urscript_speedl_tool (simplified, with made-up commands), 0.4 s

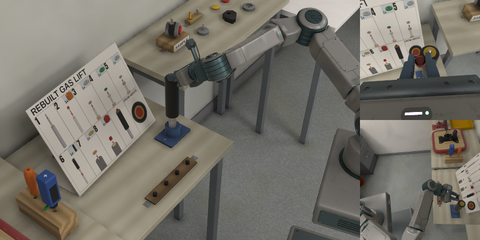R -18 1045 1382, -56 58 59, 71 -1 70, 21. Camera 1355, 0 67 74, 100 0 0

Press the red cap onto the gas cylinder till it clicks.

speedl(in_tool([0.006, 0.049, -0.002, -0.03, 0.00, 0.03]), a=5)
rq_move(255)
